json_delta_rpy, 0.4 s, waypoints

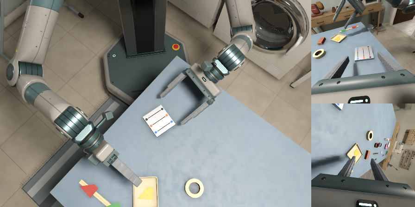R 721 -150 106, 61 51 -60, 47 38 80, 60. L 504 27 59, 36 -75 -55, -90 -43 0, 114. Camera 780 -98 948, -32 7 -94, 17 99 1

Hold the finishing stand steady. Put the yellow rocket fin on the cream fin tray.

{"right": {"position": {"x": 0.0, "y": 0.1, "z": -0.1}, "rotation": {"roll": 0.1, "pitch": 0.0, "yaw": 0.2}}, "left": {"position": {"x": -14.8, "y": 29.1, "z": 40.4}, "rotation": {"roll": 0.1, "pitch": 0.2, "yaw": -0.2}}}
